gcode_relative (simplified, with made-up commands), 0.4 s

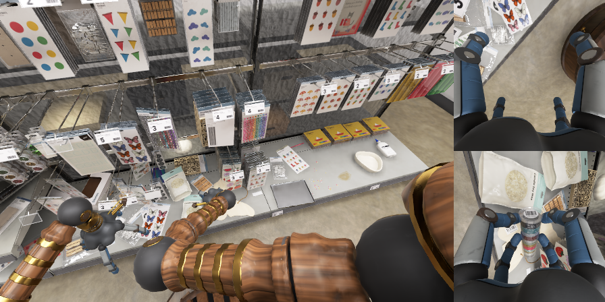R 583 -50 300, 43 22 -88, 67 -73 15, 55, tips 0 -37 178, 40 3 177, 3 38 177, -36 -3 176. L 438 344 483, 0 0 -100, 0 -100 0, 195, tips 0 110 179, 110 0 179, 0 -110 179, -110 0 179. Camera 107 -16 1324, 61 -16 -78, -26 -97 0

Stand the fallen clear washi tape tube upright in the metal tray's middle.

T1 G91 G1 X-14.3 Y-79.9 Z8.6 A11.3 B-4.9 C-11.2 S39.8
T1 M100 (index) 0.0 -2.2 -0.1
T1 M100 (middle) -1.1 0.9 0.0
T1 M100 (ring) -0.1 2.2 -0.8
T2 G91 G1 X0.1 Y0.0 Z0.0
